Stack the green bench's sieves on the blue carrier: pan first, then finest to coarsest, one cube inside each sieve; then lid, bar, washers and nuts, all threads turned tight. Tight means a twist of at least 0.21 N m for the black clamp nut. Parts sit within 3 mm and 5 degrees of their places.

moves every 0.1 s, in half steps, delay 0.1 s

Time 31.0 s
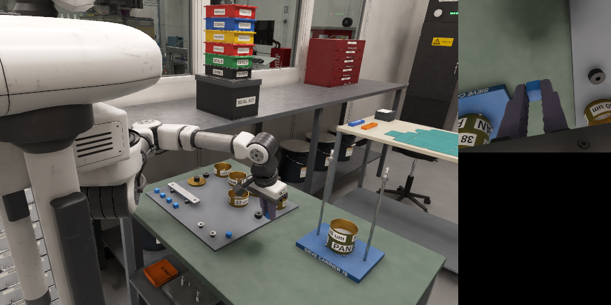C522 R535625442519597517433500574015e439576469

R607488455
R606488453501498499500
R606486456
R607488460
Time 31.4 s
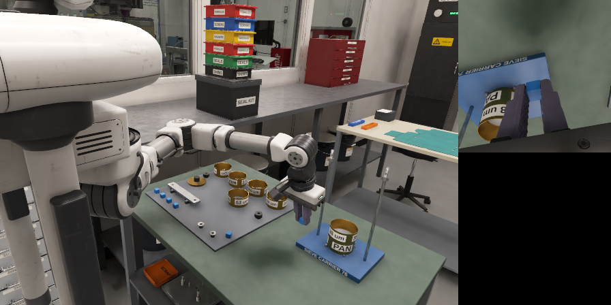C522 R557622432518597518432500573015e465574466

R602492476
R591498499
R575506524e544506477
R560512540e531512483
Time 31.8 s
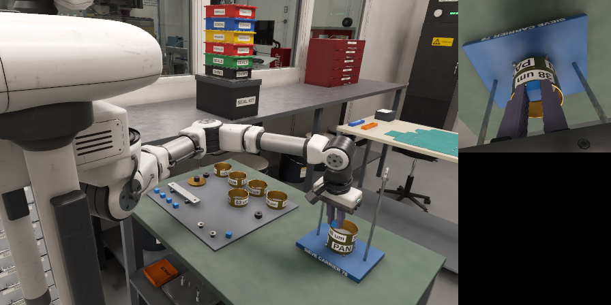C522 R577621429518597518432499573015e485571459

R542524538
R523538525
R509544513
R503540506
